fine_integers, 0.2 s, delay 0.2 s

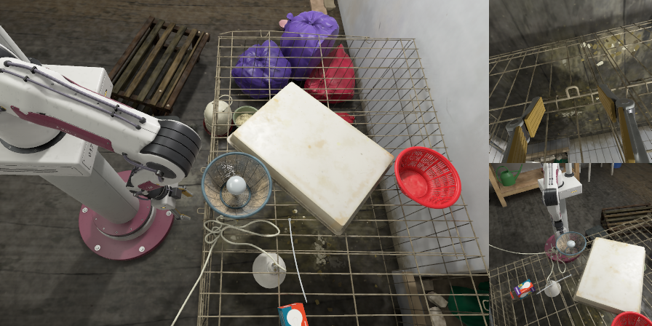R 359 -81 454, 40 -1 -91, 2 100 0, 84. Camera 494 -389 1510, 8 43 -90, 100 -1 8
35937,-8140,45390,299,27256,-87,8364

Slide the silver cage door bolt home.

33915,-8127,48888,311,27250,-77,8363
